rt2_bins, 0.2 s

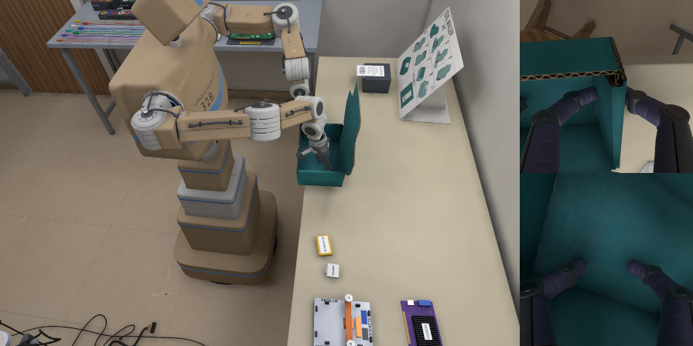R 485 -52 818, 17 10 -98, -49 87 0, 43, tips 0 -30 145, 0 30 145. L 438 97 838, 24 5 -97, -4 100 4, 18, tips 0 19 144, 0 -16 145. Base. Camera 471 -892 1822, -17 61 -78, 98 16 -9

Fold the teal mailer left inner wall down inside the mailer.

0 128 128 128 128 128 128 197 128 128 128 128 128 128 128 130 129 126 128 128 252 128 125 128 128 131 127 128 128 128
